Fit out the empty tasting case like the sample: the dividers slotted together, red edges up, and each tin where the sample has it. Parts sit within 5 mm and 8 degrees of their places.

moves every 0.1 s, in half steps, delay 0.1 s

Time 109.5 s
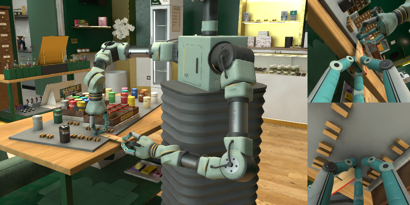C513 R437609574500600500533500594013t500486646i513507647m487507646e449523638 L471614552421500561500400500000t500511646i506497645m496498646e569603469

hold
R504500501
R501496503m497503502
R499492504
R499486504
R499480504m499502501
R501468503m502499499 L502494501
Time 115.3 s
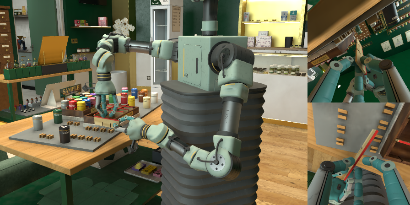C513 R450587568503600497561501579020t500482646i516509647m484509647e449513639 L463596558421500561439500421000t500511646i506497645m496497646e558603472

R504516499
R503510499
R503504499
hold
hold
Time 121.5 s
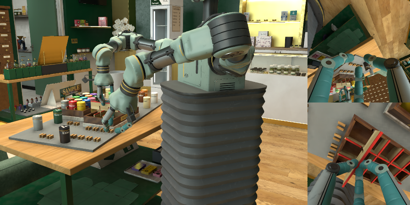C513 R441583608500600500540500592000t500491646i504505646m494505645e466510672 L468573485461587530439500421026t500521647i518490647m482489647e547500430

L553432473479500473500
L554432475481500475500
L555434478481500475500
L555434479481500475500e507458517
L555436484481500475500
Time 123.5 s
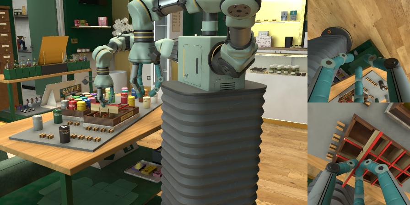C513 R441586608500600500540500592000t500491646i504505646m494505645e466511671 L495543474500600500439500421026t500521647i518490647m482489647e555477438

R502522501
R502524501
R502526501
R504528501
R502528501
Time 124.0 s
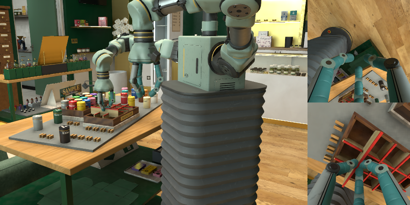C513 R441591607500600501539499592000t500491646i504505646m494505645e465513671 L495543474500600500439500421026t500521647i518490647m482489647e555477438

R502526501
R502520501
hold
hold
hold
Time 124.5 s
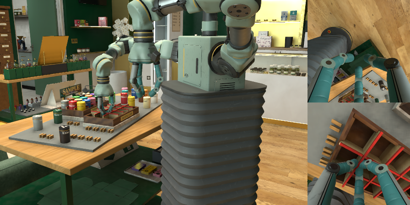C513 R441596608500600501539499592000t500491646i504505646m495505645e464516670 L495543474500600500439500421026t500521647i518490647m482489647e555477438

hold
R502498501t500513493i485490489m515491490
R502494501t500499500i499500500m501500500
R502482501t500499500i501501500m499501500
R503470499t500498500i502501500m498501500e501480498
R503458499t500497499i503501499m497501499
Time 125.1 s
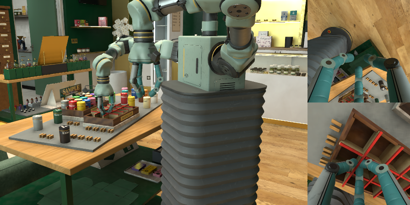C513 R441596608500600501539499592003t500488647i506506647m493506646e464515670 L495543474500600500439500421026t500521647i518490647m482489647e555477438

R504456499t500493500i508503500m494503500
R504466499t500493500i508503500m493503501
Rt500497500
R502492501
Ri502500500m498500500
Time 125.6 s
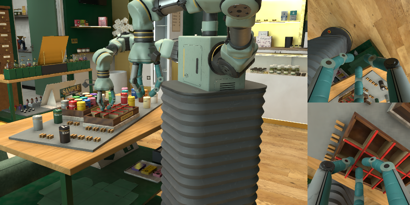C513 R441589607500600501539500592018t500481646i513509646m487509646e465511671 L495543474500600500439500421026t500521647i518490647m482489647e555477438

hold
R503496503t500496500i504502500m495502500
R508494515t500487500i511506500m488507500
R515490532500502500500t500485500i513507500m487508500
R530492566500504500500i510506500
R544494600500506500500m495503500
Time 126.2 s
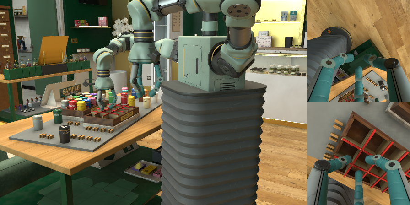C513 R442588609500600501539499592041t500471646i524514646m475514646e467511673 L495543474500600500439500421026t500521647i518490647m482489647e555477438

R558496629500508500500
R568498643500510500500
R575498647500510500500
R578498646500510500500
R582498645500510500500
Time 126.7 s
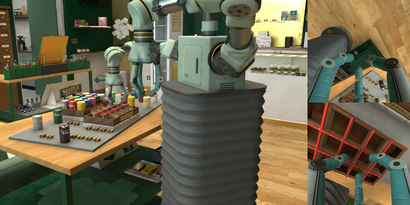C513 R453588635500600500544500590052t500466646i529517646m471517646e490519694 L495543475500600500439500421026t500521647i518490647m482489647e555477438

R583496643502510501500
R590498641503510499500e671572535
R592498640503510499500e668552519
R597498638503512499500e665532508
R598496636503512499500e662514499
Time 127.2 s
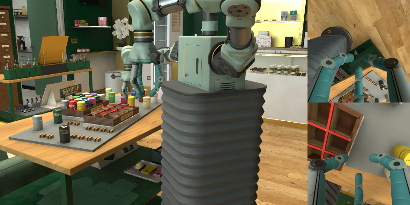C513 R470588665500600499551501586052t500466646i529517646m471517646e527536706 L495543474500600500439500421026t500521647i518490647m482489647e555477438

R598496627503510499500e646500489
R590496614502508501500e625492483
R573500588502506501500e591492483
R550504560
R528504532
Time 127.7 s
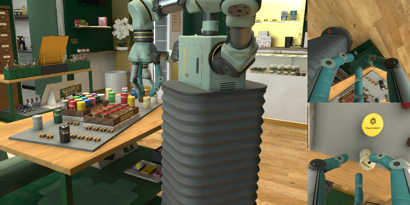C513 R487588689500600499556501583052t500466646i529517646m471517646e557538704 L495543474500600500439500421026t500521647i518490647m482489647e555477438

R513502512501502498500
hold
hold
hold
hold
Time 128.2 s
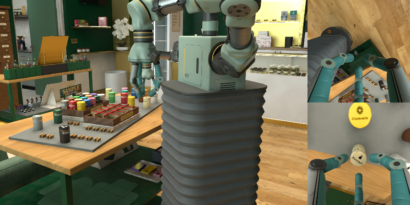C513 R492589695500600500558500582052t500466646i529517646m471517646e561537703 L495543474500600500439500421026t500521647i518490647m482489647e554477438

R503506499
R503516499
R503526499
R503530499
R503530499
R503526499
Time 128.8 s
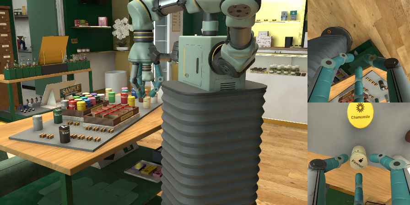C513 R492593695500600500558500582052t500466646i529517646m471517646e561539703 L495543474500600500439500421026t500521647i518490647m482489647e555477438

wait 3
R503498499
hold
Rt500503500i497498500m503498500
Rt500504500i496498500m504497500
Rt500504500i496498500
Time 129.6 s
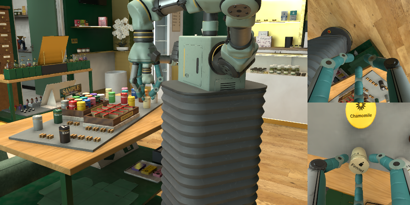C513 R492596694500600500558500582049t500468646i528516646m472516646e561540703 L495543474500600500439500421026t500521647i518490647m482489647e555477438

Rt500504500i496498500m504498500
Rt500504500i496498500m504498500
Rt500504500i496498500m504498500
Rt500502500i497498499m504498499
Rt500508497i489493495m511494495
Rt500513494i482489491m517490491
Rt500515494i481489491m518489491
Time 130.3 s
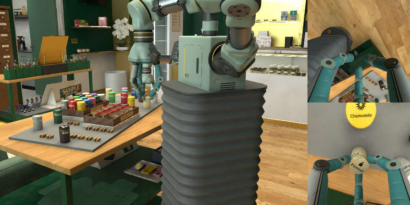C513 R492596694500600500558500582040t500472647i524514647m476514647e561540703 L495543474500600500439500421026t500521647i518490647m482489647e555477438

R503494499
R497482495i482490492e493500502
R491464489500496500500e486494506
R471432472500492500500
R452408453500488500500
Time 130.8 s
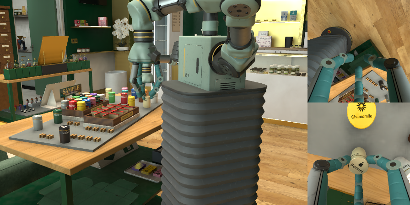C513 R491594694500600500558500582037t500473646i523514646m477513646e561540703 L495543474500600500439500421026t500521647i518490647m482489647e555477438

R427398431500484500500e393452527
R411406415500480500500e369460522
R398432405500476500500e347470513
R391456399500474500500e338472501
R388480396500472500500
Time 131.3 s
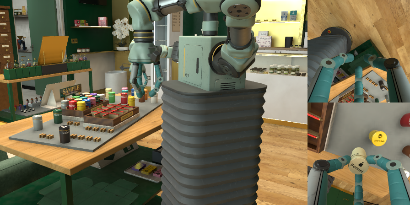C513 R479578682500600500549500587037t500473646i523514646m477513646e540532707 L495543474500600500439500421026t500521647i518490647m482489647e554477438

R388492396499474502500
R395494400499476502500
R409498410499478502500
R431504432499482502500
R454510454499488502500
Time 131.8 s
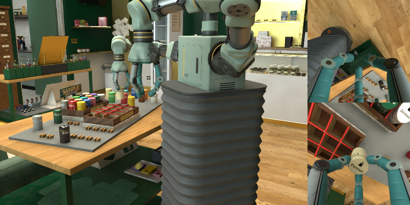C513 R453574659500600500530500595037t500473646i523514646m477513646e508525703 L494543474500600500439500421026t500521647i518490647m482489647e555477438

R476510476
hold
hold
Ri483489492m517490492
hold
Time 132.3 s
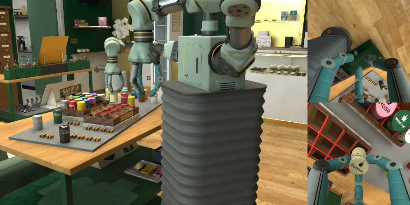C513 R447576653500600500525500597037t500473646i523514646m477513646e500523699 L495543474500600500439500421026t500521647i518490647m482489647e555477438

hold
R503504499
R503512499
R503524499
R503532499
R502542501
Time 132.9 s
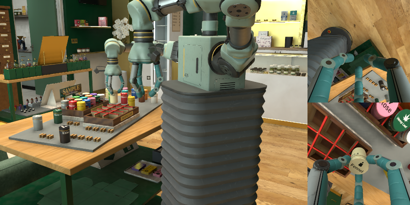C513 R447578653500600500525500597037t500473646i523513646m477513646e500523699 L495543474500600500439500421026t500521647i518490647m482489647e555477438

R503548499
R503544499
R503536499
R502520501
hold
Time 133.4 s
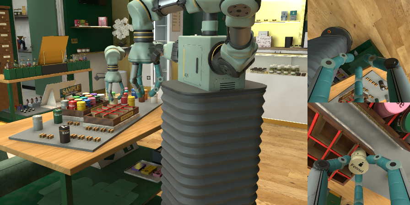C513 R447588653500600500525500597037t500473646i523513646m477513646e500524699 L495543474500600500439500421026t500521647i518490647m482489647e555477438

hold
hold
Rt500511496i487492495m513492495
R503494499t500504499i495497499m504497499
Rt500499500i501500500m499500500
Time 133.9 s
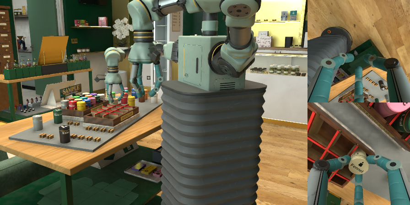C513 R447589653500600500525500597038t500473646i523514646m477513646e500524699 L495543474500600500439500421026t500521647i518490647m482489647e555477438

R503490499t500498500i502501500m498501500
R503480499t500497500i503501500m498502500
R501466496t500497500i503502500m497502500
R498454487500506500500
R492450472500516500500t500498500i502501500m497501500
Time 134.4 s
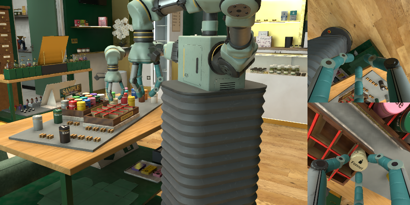C513 R447586653499600500525500597046t500468646i527516647m473515646e500524699 L495543474500600500439500421026t500521647i518490647m482489647e555477438

R479462441500534500500i502501500m498501500
R466478409500550500500t500499500
R453492376500568500500t500499500e388474431
R446498357500578500500
R443498348500584500500 L503498499
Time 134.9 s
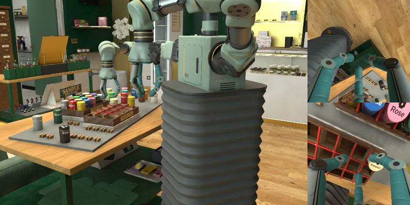C513 R441581637500600500554500584051t500467646i529517647m471516646e488521693 L495543475500600500439500421026t500521647i518490647m482489647e555477438

R442496345500586500500
R442496345499588502500
R442496345499588502500
R442498345499588502500
R442498345497588501500
